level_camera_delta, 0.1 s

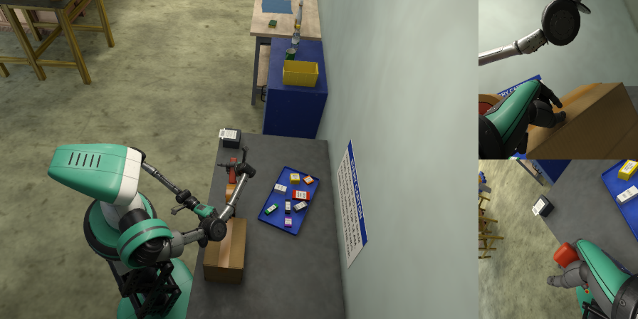R -44 1347 1109, -88 35 33, 48 67 57, 0, tips 17 22 128, 19 35 75, 5 33 74, -8 28 72, -24 26 70. L -80 1453 795, 50 69 -52, -64 70 31, 0, tips 15 -36 125, 16 -59 125, 6 -44 74, -10 -40 66, -21 -39 60. Base. Camera 2457, 2 76 65, 100 -3 0

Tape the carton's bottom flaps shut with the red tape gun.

R502500500498500499500t501508499i500500495m500500494r500501496l498499489 L500510500501500502526t494526501i500500500m500500500l499500500 B500500500
